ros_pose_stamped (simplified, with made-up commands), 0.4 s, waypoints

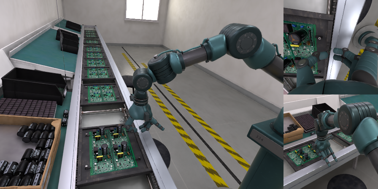R 689 -267 78, -2 0 -100, -100 -1 2, 13, tips 0 -17 128, 35 100 131, 12 14 131, -12 14 130, -35 103 129. Camera 958 268 562, -40 -80 -45, -91 41 9
pose: {position: {x: 0.6892, y: -0.2666, z: 0.0781}, orientation: {x: 0.710, y: -0.704, z: -0.008, w: 0.008}}
gripper: {position: 0.0129}
thumb: {thumb_x: 0.0000, thumb_y: -0.0170, thumb_z: 0.1281}
index: {index_x: 0.0345, index_y: 0.1003, index_z: 0.1313}
middle: {middle_x: 0.0115, middle_y: 0.0141, middle_z: 0.1306}
ring: {ring_x: -0.0115, ring_y: 0.0141, ring_z: 0.1305}
little: {little_x: -0.0345, little_y: 0.1027, little_z: 0.1291}

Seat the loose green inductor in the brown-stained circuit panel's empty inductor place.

pose: {position: {x: 0.6871, y: -0.2666, z: 0.0923}, orientation: {x: 0.912, y: -0.411, z: 0.020, w: -0.006}}
gripper: {position: 0.0138}
thumb: {thumb_x: 0.0000, thumb_y: -0.0173, thumb_z: 0.1282}
index: {index_x: 0.0345, index_y: 0.1026, index_z: 0.1295}
middle: {middle_x: 0.0115, middle_y: 0.0143, middle_z: 0.1308}
ring: {ring_x: -0.0115, ring_y: 0.0139, ring_z: 0.1305}
little: {little_x: -0.0345, little_y: 0.1020, little_z: 0.1291}
